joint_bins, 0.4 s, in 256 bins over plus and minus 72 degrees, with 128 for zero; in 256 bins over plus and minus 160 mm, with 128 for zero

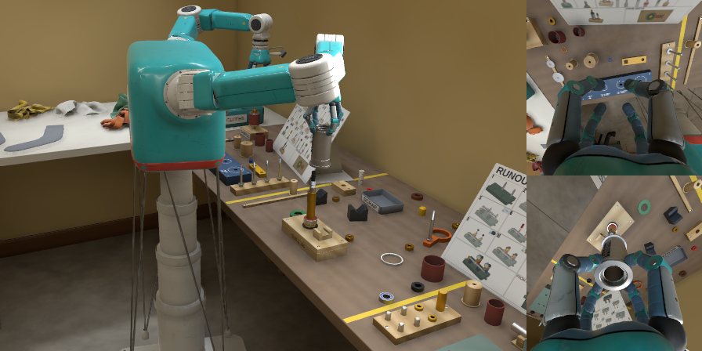R joints 89 70 -68 119 -73 92 -122, 380 -234 339, -1 1 -100, 98 20 0, 44, tips 0 -29 123, 28 0 123, 0 28 123, -30 0 123. L joints 70 97 -58 122 -74 90 0, 352 396 324, 0 0 -100, 73 -68 0, 40, tips 0 27 123, 27 0 123, 0 -26 123, -27 0 123. Torso joints 541. Base. Camera -115 -1561 771, 23 90 -38, 97 -23 3

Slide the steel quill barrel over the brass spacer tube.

127 129 129 133 128 127 108 58 128 128 128 128 128 128 128 128 128 128 128 128 128 128 128 128 128 128 128 81 128 128 128 128 128 128 128 128 128 128 128 128 128 128 128 128
